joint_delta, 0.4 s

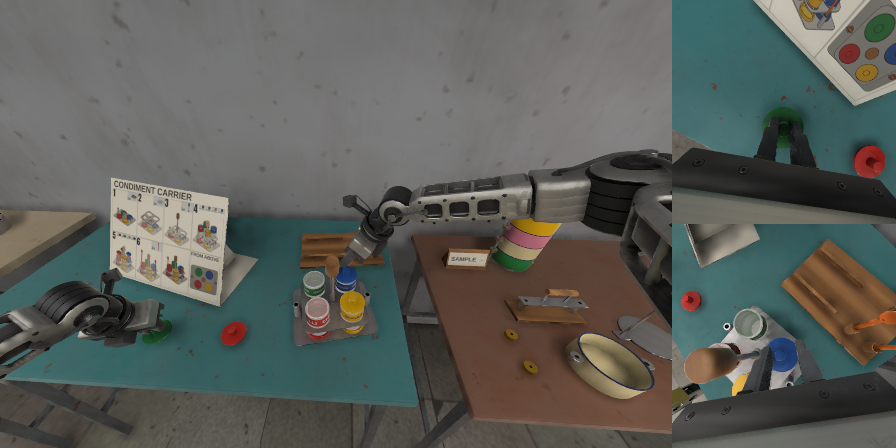R joints 93 45 -112 98 -93 42 4, 519 -141 144, 31 36 -88, 76 -65 0, 32. L joints 42 60 -61 98 -127 64 40, 487 330 53, 36 1 -93, 3 -100 0, 16. Torso joints 468. Base. Camera 125 -20 556, 78 -18 -60, -23 -97 0

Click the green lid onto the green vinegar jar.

R545475471473417541786500 L576434471554532574411492 T501 B500500500
